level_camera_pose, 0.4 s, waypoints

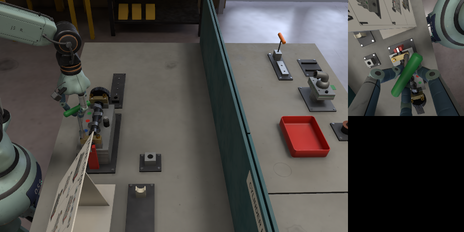R -283 728 795, 0 100 -10, -67 7 74, 4, tips 0 -12 146, 9 6 146, -6 4 146. Base. Camera 977, 2 68 73, 100 -3 0
R429682449500600490433507574004t500500500i500500500m500500500 B500500500

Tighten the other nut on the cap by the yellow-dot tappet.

R430682448492600495521507598000t501515492i490488493m505497498
